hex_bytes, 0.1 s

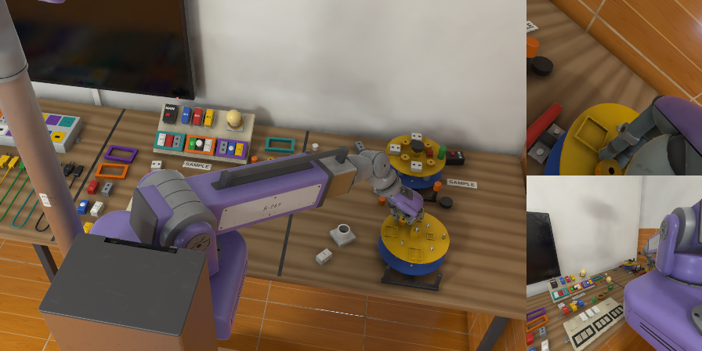R 378 1210 1004, -1 100 2, 98 1 -19, 16, tips 15 30 122, 24 60 122, 6 62 123, -8 29 64, -17 31 57. Base. Camera 1312, 0 72 69, 100 0 0

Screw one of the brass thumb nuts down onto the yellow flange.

8008008007FD7FFAB4FCD800800800800800800800800800800800800800800800800800800
